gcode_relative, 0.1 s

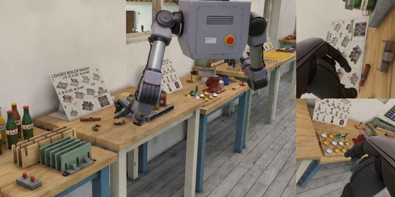R 496 -330 317, 6 0 -100, 100 0 6, 96, tips 15 -12 123, 26 105 124, 5 106 125, -16 106 122, -40 102 103. L 296 420 81, 33 73 -60, -91 6 -42, 18, tips 15 -24 124, 22 -69 125, 5 -44 74, -11 -40 66, -27 -37 59. Base. Camera -1563 607 709, 94 -19 -28, -19 -98 2

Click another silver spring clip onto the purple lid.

T2 G91 G1 X-3.9 Y1.1 Z-3.9 A1.0 B1.1 C-2.5 S17.9
